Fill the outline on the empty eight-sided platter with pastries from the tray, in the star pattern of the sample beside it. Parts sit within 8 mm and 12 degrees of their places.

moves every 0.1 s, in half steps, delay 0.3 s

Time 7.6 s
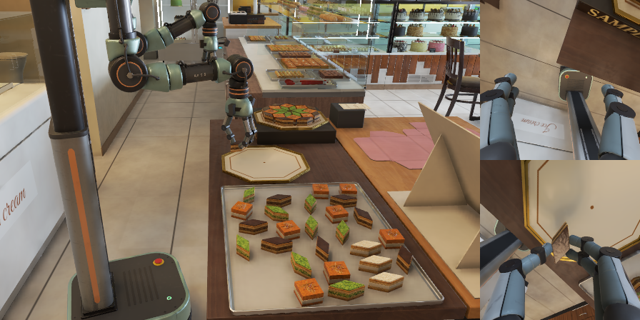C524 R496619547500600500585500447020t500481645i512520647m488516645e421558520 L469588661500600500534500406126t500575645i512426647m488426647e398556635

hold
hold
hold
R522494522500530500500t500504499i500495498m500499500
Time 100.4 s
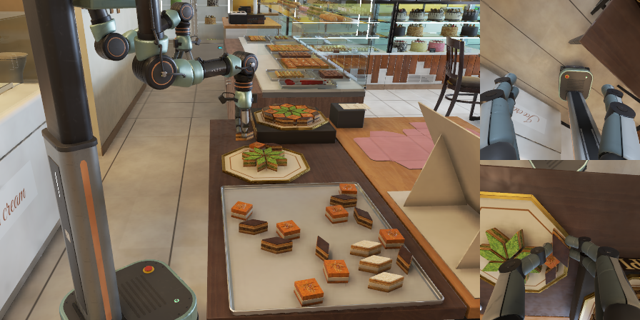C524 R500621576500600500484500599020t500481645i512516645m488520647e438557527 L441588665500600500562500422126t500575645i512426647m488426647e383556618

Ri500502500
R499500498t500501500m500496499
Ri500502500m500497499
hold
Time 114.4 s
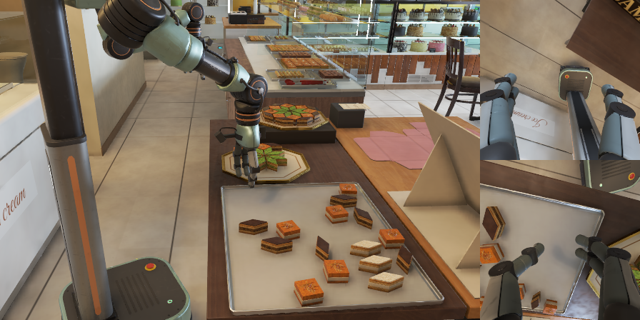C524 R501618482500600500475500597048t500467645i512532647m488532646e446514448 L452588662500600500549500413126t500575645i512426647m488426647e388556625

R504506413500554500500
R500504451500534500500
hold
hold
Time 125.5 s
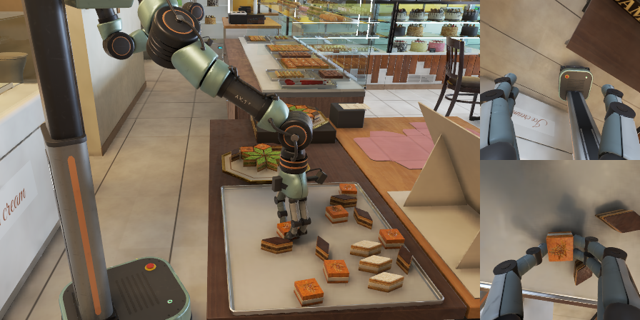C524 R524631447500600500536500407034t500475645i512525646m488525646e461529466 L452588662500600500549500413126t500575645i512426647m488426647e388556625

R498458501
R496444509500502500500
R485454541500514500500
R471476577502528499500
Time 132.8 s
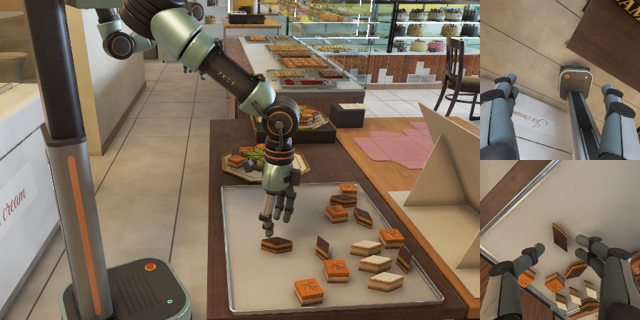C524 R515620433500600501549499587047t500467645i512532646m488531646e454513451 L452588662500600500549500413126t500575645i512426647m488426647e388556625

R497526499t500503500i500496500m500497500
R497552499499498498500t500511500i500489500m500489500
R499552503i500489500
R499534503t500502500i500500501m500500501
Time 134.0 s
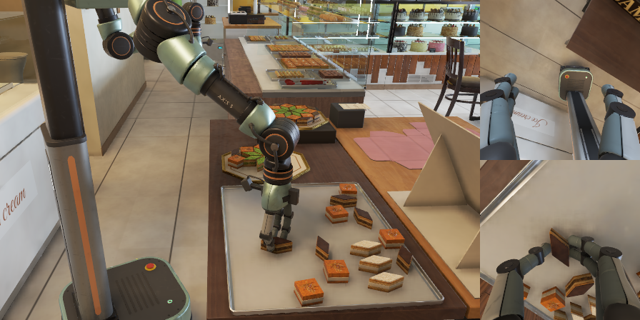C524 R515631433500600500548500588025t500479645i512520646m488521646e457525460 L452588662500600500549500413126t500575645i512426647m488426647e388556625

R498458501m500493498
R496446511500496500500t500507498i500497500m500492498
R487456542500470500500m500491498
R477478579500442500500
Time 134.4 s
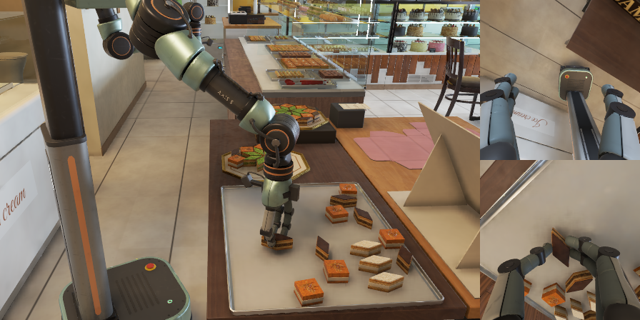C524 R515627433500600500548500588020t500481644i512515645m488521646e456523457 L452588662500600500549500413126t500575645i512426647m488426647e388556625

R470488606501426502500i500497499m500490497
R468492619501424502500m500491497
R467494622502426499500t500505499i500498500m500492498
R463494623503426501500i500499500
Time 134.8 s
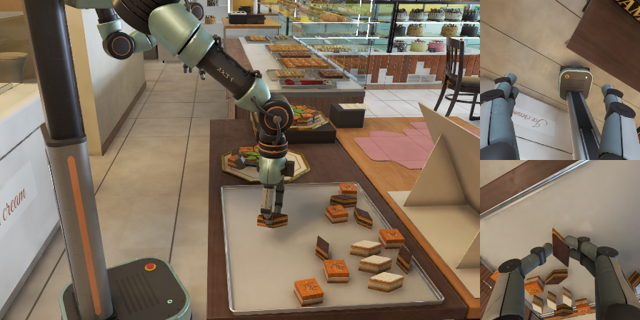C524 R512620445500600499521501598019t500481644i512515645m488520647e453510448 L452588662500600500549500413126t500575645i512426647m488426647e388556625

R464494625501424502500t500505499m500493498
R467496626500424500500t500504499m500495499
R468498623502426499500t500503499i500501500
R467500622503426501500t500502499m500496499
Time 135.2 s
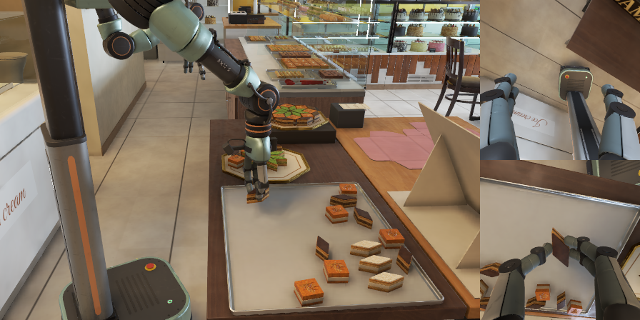C524 R506618471500600500466500594019t500481645i512514645m488520647e451507447 L452588662500600500549500413126t500575645i512426647m488426647e388556625

R466502624501426502500t500501500i500502500m500496499
R467502622500428500500m500497499
R467504622502426499500m500496499
R467506622502424499500t500503499
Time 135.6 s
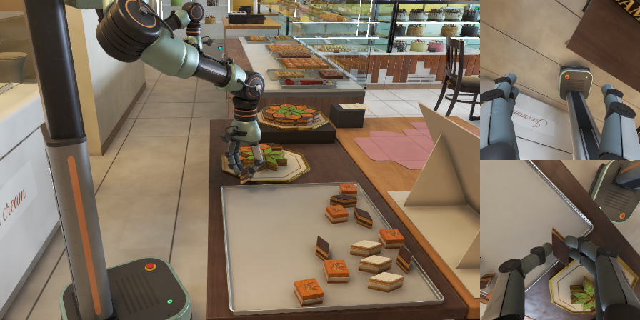C524 R499618497500600500421500561020t500480645i512515645m488520647e442524454 L452588662500600500549500413126t500575645i512426647m488426647e388556625

R470508609500424500500
R476508590500430500500
R485506550500456500500i500499500m500495499
Rt500504499
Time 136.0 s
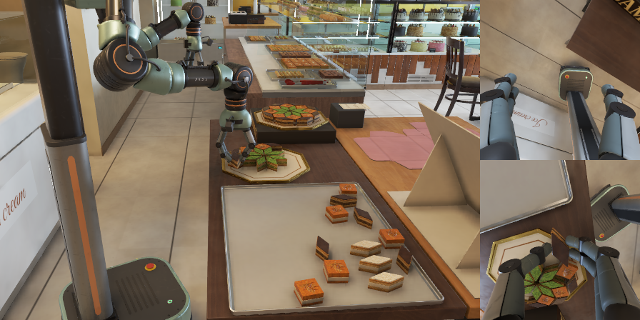C524 R493619523500600501401500511021t500480645i512516645m488520647e430545475 L452588662500600500549500413126t500575645i512426647m488426647e388556625

R499502498
hold
hold
Rt500502500i500500501m500496499
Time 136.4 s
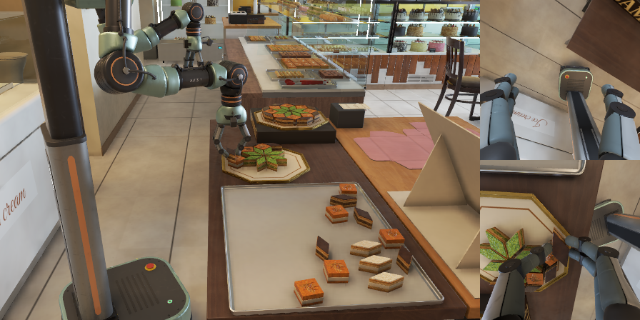C524 R490620532500600500401500485021t500480645i512516645m488520647e424553490 L452588662500600500549500413126t500575645i512426647m488426647e388556625

R498512501499496498500t500501500i500501501m500497499
R500532500499492498500
R500542500500494500500t500501500i500501500
R500536500500496500500i500501500
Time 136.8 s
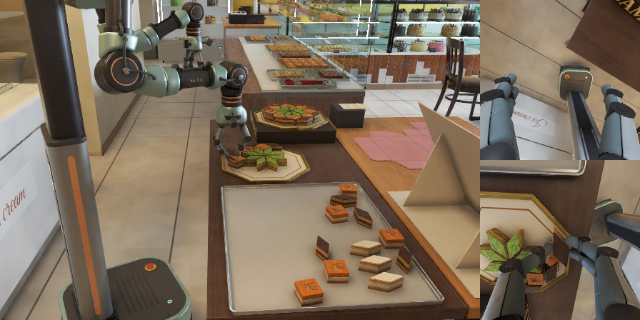C524 R491620532500600500401500484021t500480645i512516646m488520647e424553489 L452588662500600500549500413126t500575645i512426647m488426647e388556625

R504526504m500498499
R512516514t500501499i500501500
R518506522
R518502522
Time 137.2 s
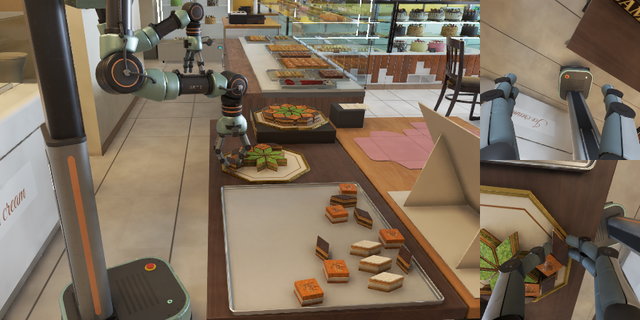C524 R491628532500600500402500480022t500479646i512517646m488520647e424554492 L452588662500600500549500413126t500575645i512426647m488426647e388556625

R516502519
R512502514t500504499i500498499m500496499
R505502506t500505499m500495499
R496502496
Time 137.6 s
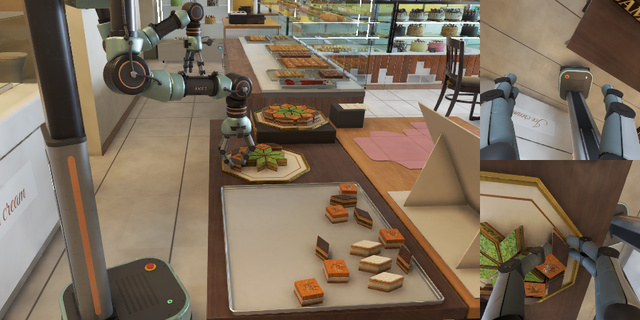C524 R495630537500600500402500480023t500479645i512518646m488520647e427555498 L452588662500600500549500413126t500575645i512426647m488426647e388556625

R492502493i500498500
Rt500503499i500499500
Rt500502499i500500501m500496499
Rt500501499i500501500m500497499
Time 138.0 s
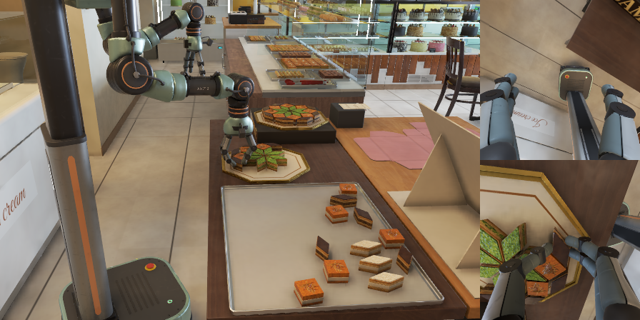C524 R496630537500600500402500480020t500481645i512516645m488520647e428556500 L452588662500600500549500413126t500575645i512426647m488426647e388556625

Rt500501500
Rt500501500m500499500
R499502498t500501500i500499500m500500501
R499496498t500499500i500501500m500502500
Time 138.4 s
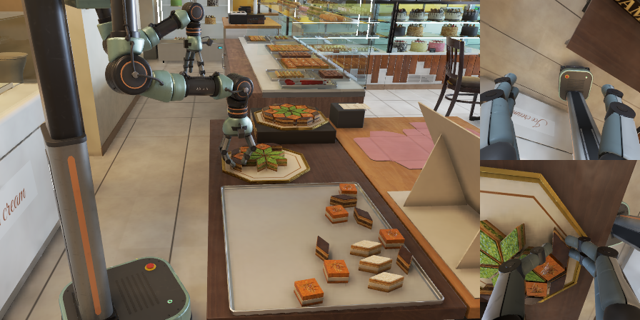C524 R495630537500600500402500480021t500480645i512516646m488520647e427556499 L452588662500600500549500413126t500575645i512426647m488426647e388556625

R499486498t500498500i500503500m500503500
R498472496t500496500i500505500m500504499
R500458496t500492500i500510501m500508500
R505460475500524500500t500485500i500517501m500515500
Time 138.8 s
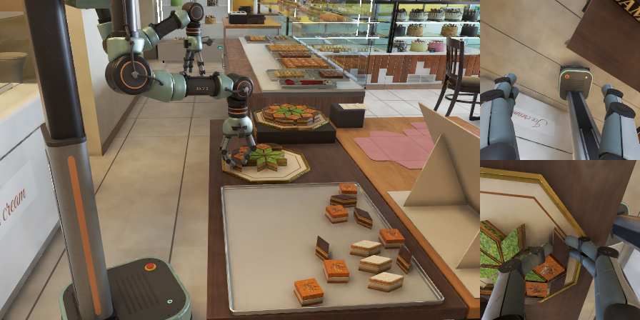C524 R495630537500600500402500480023t500479646i512516646m488522647e427556499 L452588662500600500549500413126t500575645i512426647m488426647e388556625

R512472443500564500500t500483500i500519501m500516500
R518484411500592500500i500515500
R524490392500600500500
R528492381500604500500
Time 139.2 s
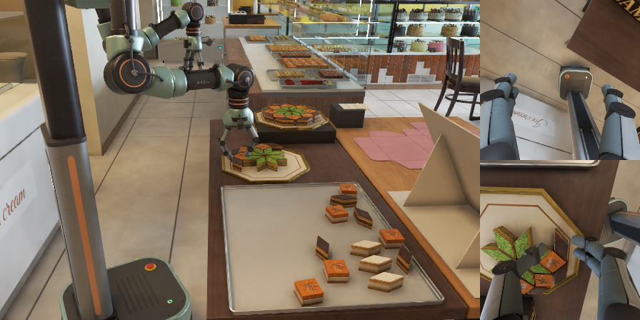C524 R496622533500600500400500493045t500468646i512529647m488532647e428554494 L452588662500600500549500413126t500575645i512426647m488426647e388556625

R528492377501606502500
R526492377500606500500
R528494377500606500500
R529496374500610500500
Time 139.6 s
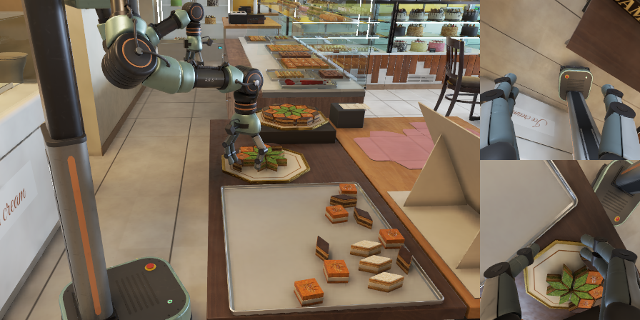C524 R500620513500600499416501555064t500459646i512540647m488540647e436542471 L452588662500600500549500413126t500575645i512426647m488426647e388556625

R528496377500608500500
R529498374500610500500
R529498374500610500500
R528500372499608498500
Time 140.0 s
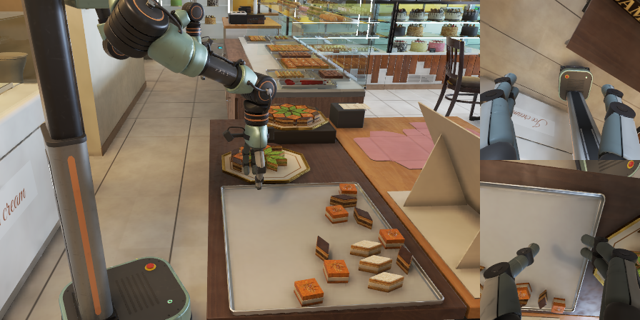C524 R507618483499600500489500599065t500459646i512540647m488541647e446521453 L452588662500600500549500413126t500575645i512426647m488426647e388556625

R525502376499606498500
R524504383500606500500
R523506394498608501500
R516508425498588501500
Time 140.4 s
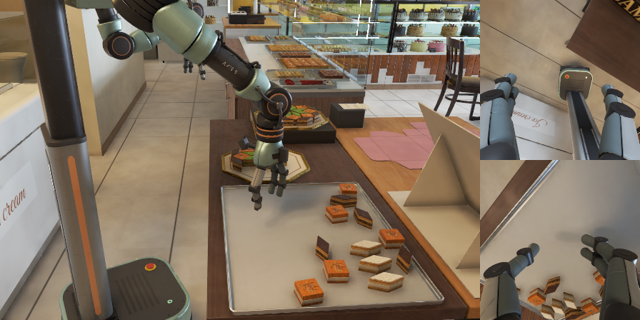C524 R513618456500600500564500577065t500459646i512540647m488541647e452509448 L452588662500600500549500413126t500575645i512426647m488426647e388556625

R506506463500548500500
hold
R496500502497500499500
hold
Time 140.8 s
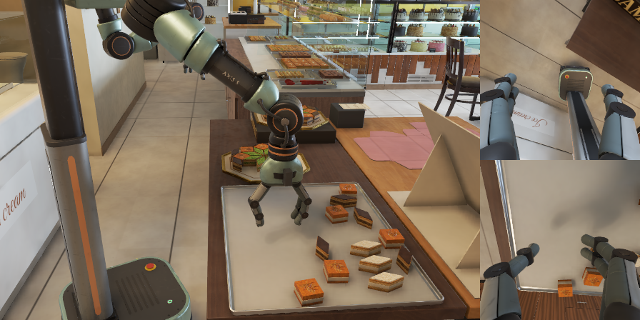C524 R517619436500600501599500517065t500459646i512540647m488541647e455514451 L452588662500600500549500413126t500575645i512426647m488426647e388556625

hold
B499498500
B495490502
B488478506
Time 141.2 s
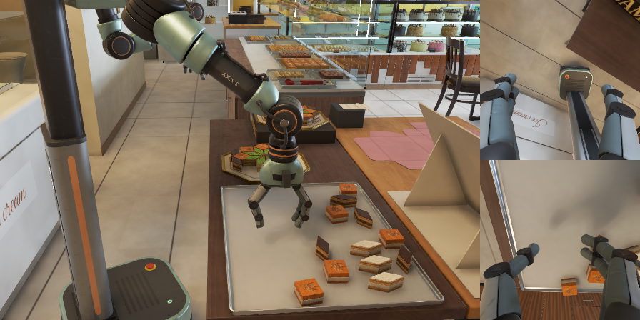C524 R517620436500600500599500515065t500459646i512540647m488541647e455514452 L452588662500600500549500413126t500575645i512426647m488426647e388556625

B480466509
B474456511
B471450513
B470448514
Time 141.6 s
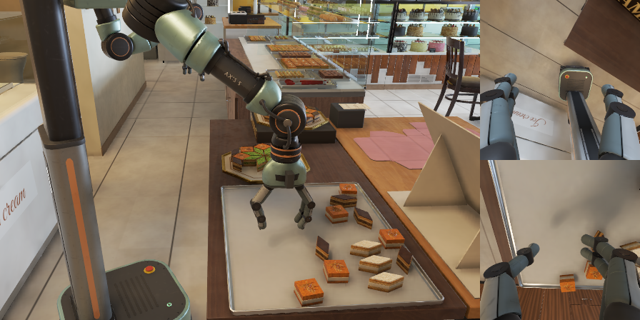C524 R519619432500600499599500516065t500459646i512540647m488541647e456514447 L451589658500600499550499413126t500575645i512426647m488426647e387556620

B470448514
R500498504 B473453512
B477459511
B483469508
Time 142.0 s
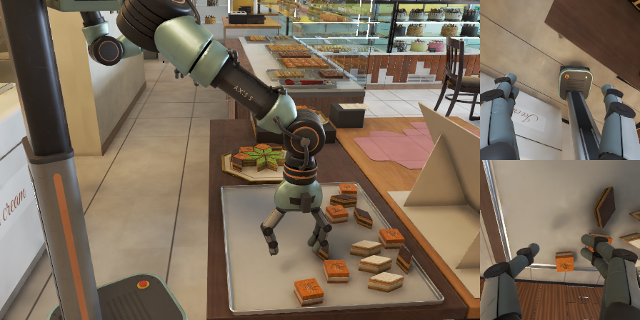C524 R523620410500600500598500520065t500459646i512540647m488541647e460514426 L447588633500600500553500415126t500575645i512426647m488426647e385556596

B490481505
hold
hold
hold
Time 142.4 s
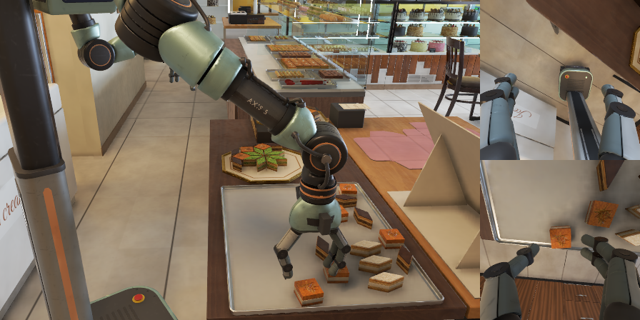C524 R528620396500600500597500523065t500459646i512540647m488541647e464514409 L445587616500600500555500417126t500575645i512426647m488426647e384556576

hold
hold
hold
hold
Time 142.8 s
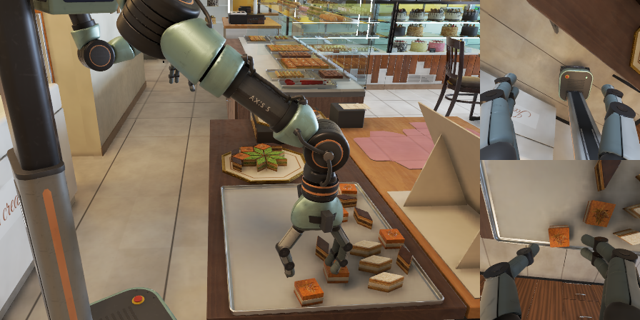C524 R528619397500600500597500523065t500459646i512540647m488541647e465514407 L445588617500600500556500417126t500575645i512426647m488426647e383556574

hold
hold
hold
R498528501t500506500i500494500m500494500
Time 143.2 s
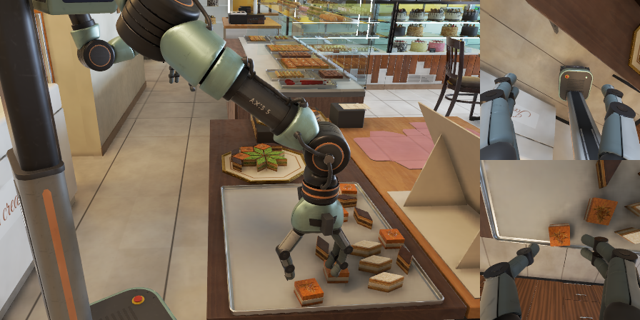C524 R528620396500600500597500523065t500459646i512540647m488541647e465514407 L445588616500600500556500417126t500575645i512426647m488426647e384556574

R496554502t500512500i500488500m500488500
R496554506t500512500i500488500m500488500
R497536504t500512500i500488500m500488500
R498522501t500502500i500498500m500498500
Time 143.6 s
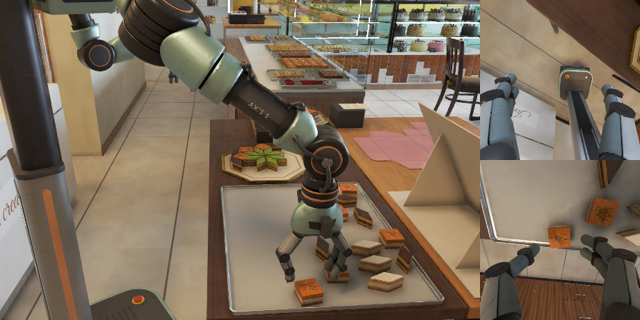C524 R528621396500600500597500523063t500460646i512540647m488540647e465517408 L445588616500600500556500417126t500575645i512426647m488426647e384556574

R498512501t500506499i500496499m500495499
Rt500509497i500494498m500494498
Rt500510497i500492498m500492498
Rt500510497m500492498
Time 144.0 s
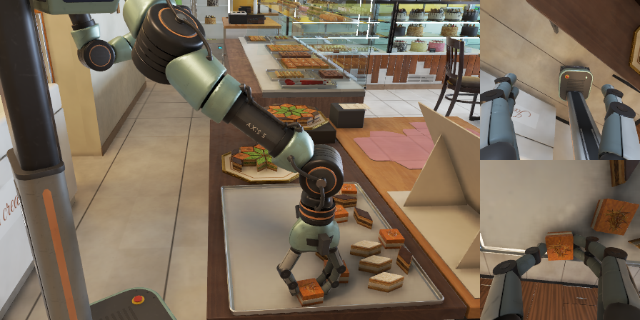C524 R528631397500600500597500523039t500471646i512528647m488528647e466525416 L445588617500600500556500417126t500575645i512426647m488426647e384556574

Rt500509498i500493499
Ri500493499
R497498499m500493499
R499488498
R499476498
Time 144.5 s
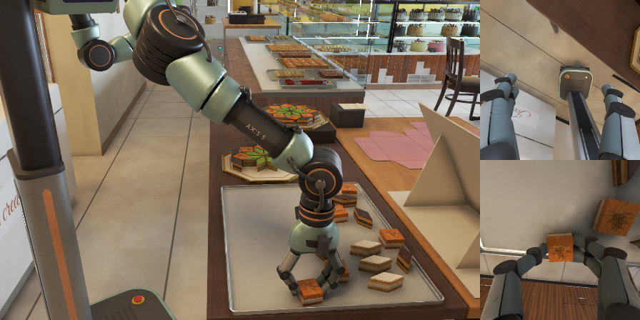C524 R528631397500600500597500523034t500475645i512526646m488526646e466526416 L445588616500600500556500417126t500575645i512426647m488426647e384556574

R498456501t500508498i500493499m500493499
R495446512500502500500
R489458546500518500500
R481478583502538499500t500509498i500493498m500493498
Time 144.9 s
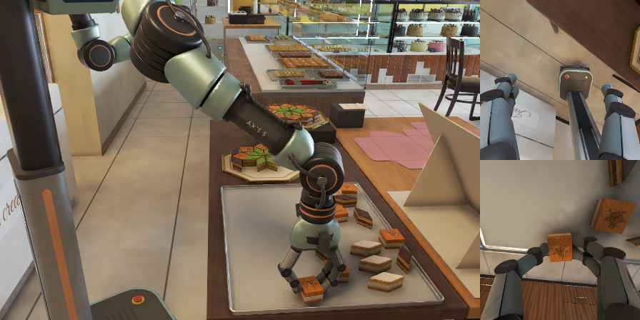C524 R528629397500600500597500523031t500476645i512524646m488524646e465524414 L445588616500600500556500417126t500575645i512426647m488426647e384556574

R478488612502546499500
R475492624500548500500
R473494630501550502500
R472494632501550502500
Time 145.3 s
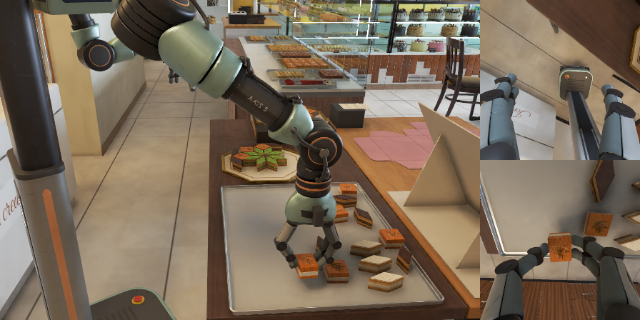C524 R526620406500600500599500510030t500477645i512523646m488524646e463513405 L445588616500600500556500417126t500575645i512426647m488426647e384556574

R475494629500548500500t500507498
R475496629500548500500i500494499
R475498629502548499500m500494499
R475498629502546499500t500506498i500495499m500495499
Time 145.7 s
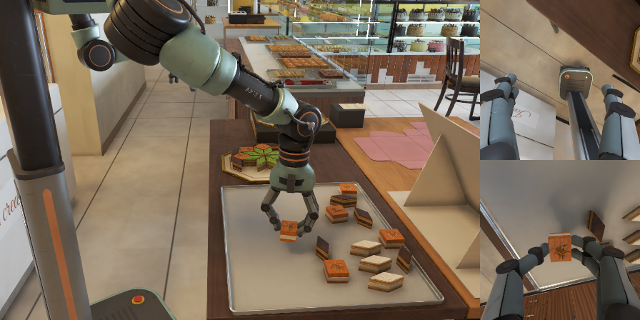C524 R521619433500600500597500475029t500477645i512523646m488523646e460518407 L445588616500600500556500417126t500575645i512426647m488426647e384556574

R473498630500546500500
R473498630500548500500
R474500631500548500500
R475502629500548500500t500506499
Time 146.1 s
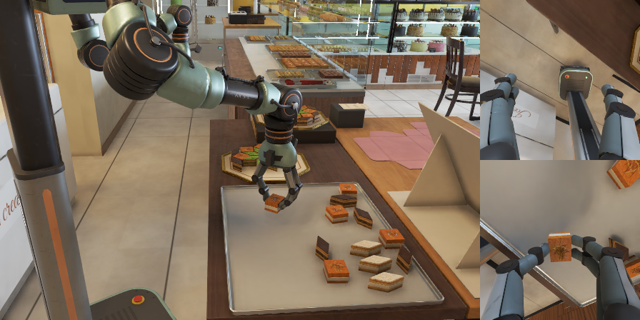C524 R517618457500600500585500447029t500477645i512523646m488523646e454535419 L445588616500600500556500417126t500575645i512426647m488426647e384556574

R475502629500548500500
R474504627500546500500
R472504628500546500500
R474504627500546500500t500505498i500496499m500496499
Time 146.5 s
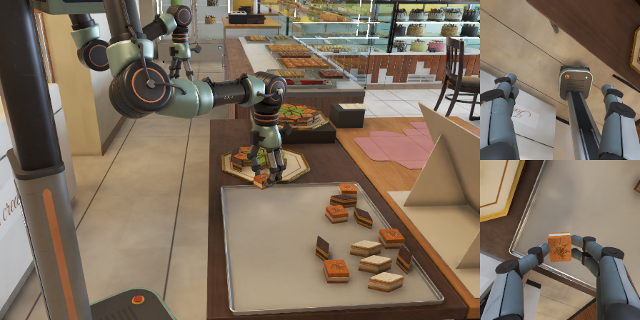C524 R512618489500600500557500418029t500477645i512523646m488523646e447552444 L445588616500600500556500417126t500575645i512426647m488426647e384556574

R477506614500546500500i500497499
R480508590500544500500m500497499
R488504548500528500500
R496500515t500506499i500495499m500495499
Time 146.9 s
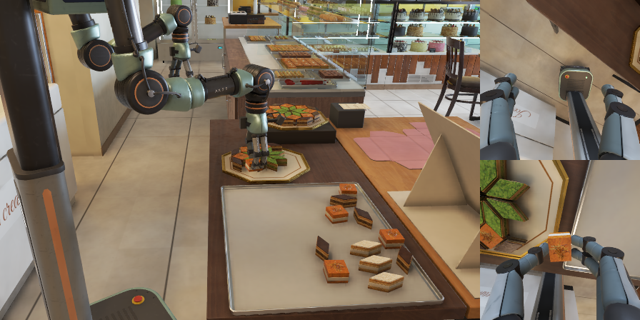C524 R507619516500600500526500403030t500476646i512523646m488523646e441557472 L445588617500600500556500417126t500575645i512426647m488426647e384556574

Rt500507498i500494498
Rt500508498m500493498
R497504499
R499526498502502499500i500494499m500494499
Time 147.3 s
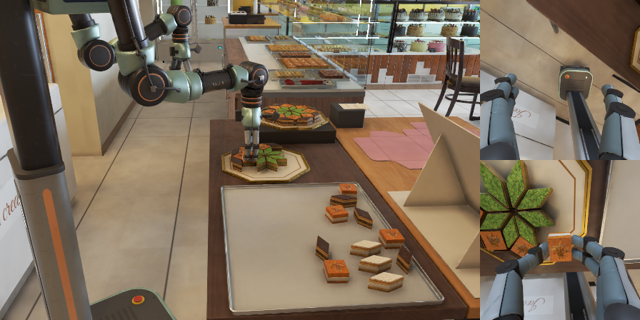C524 R505620529499600499505499400030t500476645i512524646m488524646e440556484 L445588617500600500556500417126t500575645i512426647m488426647e384556574

R499546498t500507498
R499544498i500495499m500495499
R500532500
R499520503t500506499
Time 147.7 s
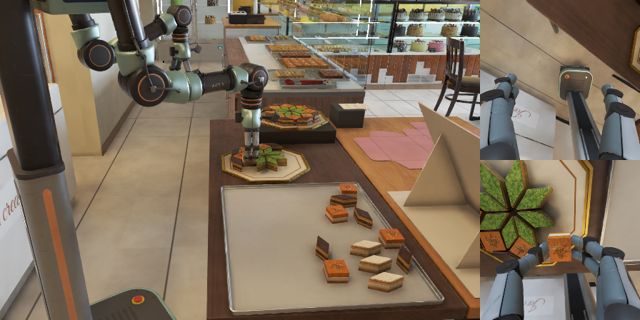C524 R505622529500600500505500400029t500476645i512523646m488523646e440556484 L445588617500600500556500417126t500575645i512426647m488426647e384556574

R499514503t500505499i500496499m500496499
R498506501
Ri500497499m500497499
Rt500504499
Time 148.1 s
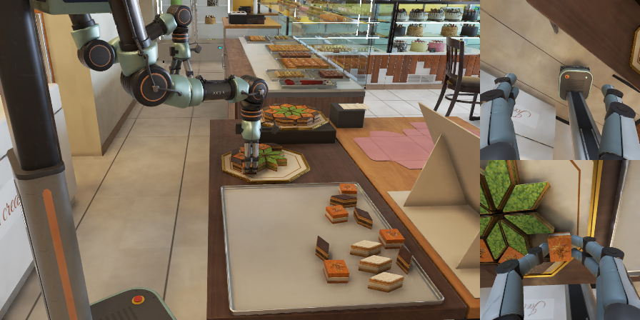C524 R505630529500600500504500400029t500476645i512523646m488523647e441556484 L445588617500600500556500417126t500575645i512426647m488426647e384556574

hold
Rt500503499i500498499m500498499
R499502498499502498500t500501500i500499500m500499500
R499500498t500499500i500501500m500501500
R497490499t500498500i500502500m500502500
R499478498t500497500i500503500m500503500
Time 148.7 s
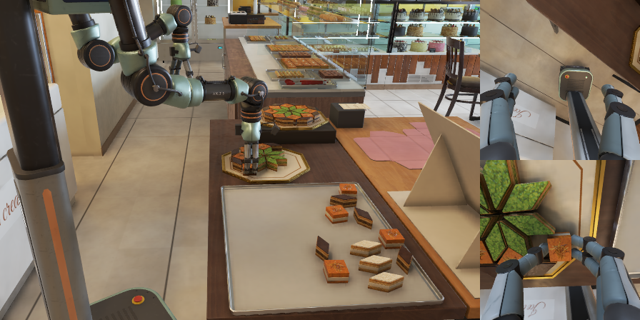C524 R505631529500600500504500400031t500476646i512523646m488524647e441556484 L445588617500600500556500417126t500575645i512426647m488426647e384556574

R500462496t500496500i500504500m500504500
R503454487500496500500t500493500i500507500m500506500
R514462457500482500500i500505500
R529478423498468501500t500497500
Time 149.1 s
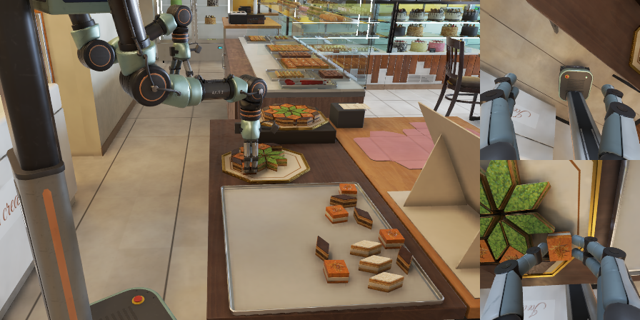C524 R505629529501600500503500400035t500473646i512526646m488526647e440556484 L445588617500600500556500417126t500575645i512426647m488426647e384556574

R539486395499460503500
R545490384501458502500
R546492377500456500500
R546492377500456500500
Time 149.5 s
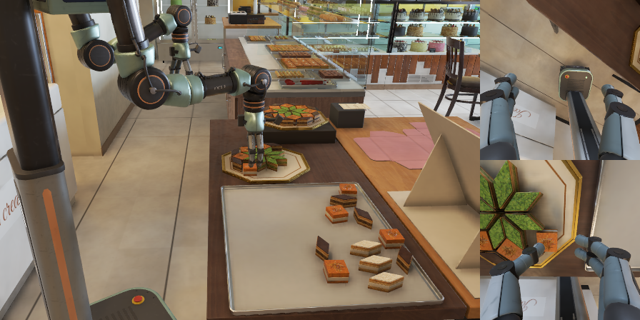C524 R508621520501600500516499401047t500467646i512531647m488531647e442557476 L445588617500600500556500417126t500575645i512426647m488426647e384556574

R546494377500458500500
R547496374500458500500
R546496377500458500500
R545498379500460500500
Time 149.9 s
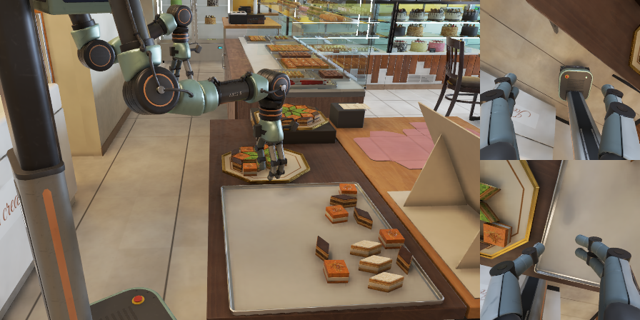C524 R517619495500600500546500411047t500467646i512532647m488532647e451554453 L445588616500600500556500417126t500575645i512426647m488426647e384556574

R546498377500458500500
R545500379502458499500
R545502379502458499500
R544502382500458500500
